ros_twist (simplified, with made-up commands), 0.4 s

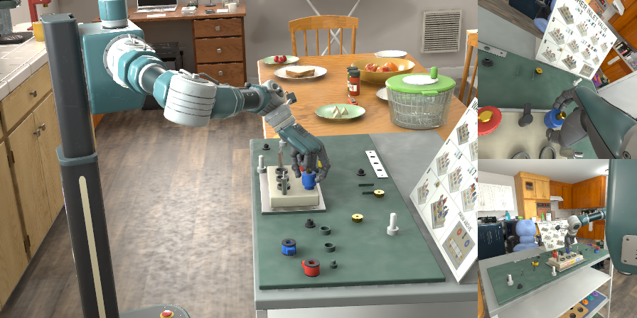R 436 -383 889, 0 0 -100, 66 -76 0, 42, tips 15 18 124, 24 75 125, 6 75 125, -10 40 63, -21 39 58. Base. Camera -216 -1800 1548, 29 88 -36, 94 -33 -5

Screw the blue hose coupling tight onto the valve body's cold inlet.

twist: {linear: {x: -0.003, y: 0.001, z: 0.000}, angular: {x: -0.01, y: 0.01, z: 1.72}}
gripper: {position: 0.042}
thumb: {thumb_x: 0.000, thumb_y: 0.000, thumb_z: 0.000}
index: {index_x: 0.000, index_y: 0.000, index_z: 0.000}
middle: {middle_x: 0.000, middle_y: 0.000, middle_z: 0.000}
ring: {ring_x: 0.000, ring_y: 0.000, ring_z: 0.002}
little: {little_x: 0.000, little_y: 0.000, little_z: 0.002}
cmd_vel: {linear: {x: 0.000, y: 0.000}, angular: {z: 0.000}}
